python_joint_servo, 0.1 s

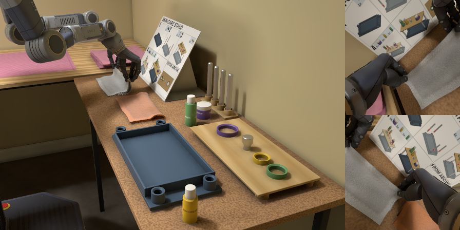R joints -11 27 -35 64 -3 -57 34, 517 46 62, -5 -1 -100, 97 24 -5, 1, tips 15 36 126, 21 53 126, 4 52 127, -13 47 122, -27 48 109. L joints -10 12 24 80 10 -60 -28, 510 240 62, -6 1 -100, -98 17 6, 0, tips 15 -35 125, 21 -50 125, 3 -48 126, -13 -47 122, -28 -49 109. Torso joints 711. Base. Camera 166 -1312 521, 34 85 -41, 93 -37 -1
right.servo_j([-0.190, 0.465, -0.610, 1.113, -0.057, -0.993, 0.592])
right.gripper.move(0.001)
right.move_thumb(0.015, 0.036, 0.126)
right.move_index(0.021, 0.053, 0.126)
right.move_middle(0.004, 0.052, 0.127)
right.move_ring(-0.013, 0.047, 0.122)
right.move_little(-0.027, 0.048, 0.109)
left.servo_j([-0.169, 0.202, 0.425, 1.393, 0.177, -1.041, -0.487])
left.gripper.move(0.000)
left.move_thumb(0.015, -0.035, 0.125)
left.move_index(0.021, -0.050, 0.125)
left.move_middle(0.003, -0.048, 0.126)
left.move_ring(-0.013, -0.047, 0.122)
left.move_little(-0.028, -0.049, 0.109)
torso.move(0.711)
base.move(0.000, 0.000, 0.000)

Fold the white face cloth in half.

right.servo_j([-0.179, 0.437, -0.613, 1.179, -0.082, -1.018, 0.593])
right.gripper.move(0.000)
right.move_thumb(0.016, 0.056, 0.119)
right.move_index(0.020, 0.044, 0.123)
right.move_middle(0.004, 0.044, 0.124)
left.servo_j([-0.171, 0.178, 0.425, 1.447, 0.196, -1.059, -0.483])
left.move_thumb(0.016, -0.054, 0.119)
left.move_index(0.020, -0.040, 0.122)
left.move_middle(0.004, -0.043, 0.124)
